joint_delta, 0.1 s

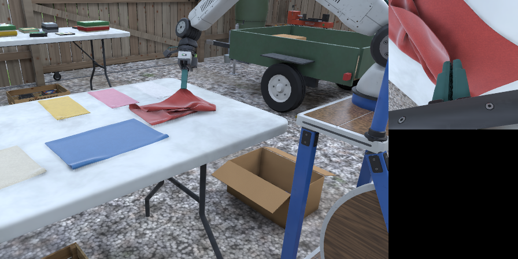R joints -21 51 80 29 64 -40, 825 303 809, -33 34 -88, 62 -63 -48, 2. Camera -160 1045 1159, 71 -58 -40, -62 -78 2

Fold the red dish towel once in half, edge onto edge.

R545536456523548475502
